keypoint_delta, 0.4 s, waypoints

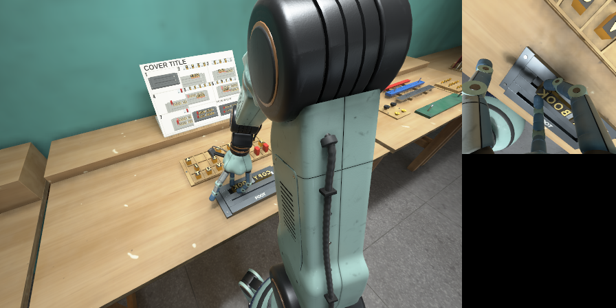R 8 538 398, -11 98 -16, 77 19 61, 68, tips 0 -87 145, 15 9 146, -18 10 147. Base. Camera 577, 0 69 72, 100 0 0

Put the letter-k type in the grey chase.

R501501500503501502496499497t500500500i503502499m497502500
